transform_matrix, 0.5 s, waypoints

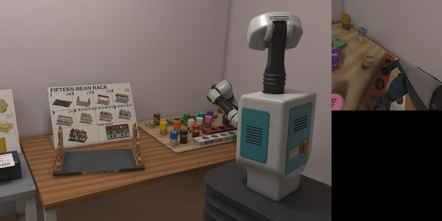R 556 -559 76, 10 -3 -99, -19 -98 1, 91, tips 15 -6 124, 24 100 126, 6 100 125, -10 40 66, -21 39 60. Base. Camera -457 871 612, 71 -65 -28, -66 -75 4
matrix: 0.976 -0.193 0.101 0.556 -0.192 -0.981 -0.025 -0.559 0.104 0.006 -0.995 0.076; gripper: 0.091; thumb: 0.015 -0.006 0.124; index: 0.024 0.100 0.126; middle: 0.006 0.100 0.125; ring: -0.010 0.040 0.066; little: -0.021 0.039 0.060
base: 0.000 0.000 0.000

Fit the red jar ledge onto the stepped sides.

matrix: 0.974 -0.200 0.104 0.557 -0.199 -0.980 -0.022 -0.559 0.106 0.001 -0.994 0.049; index: 0.024 0.099 0.125; little: -0.021 0.039 0.059
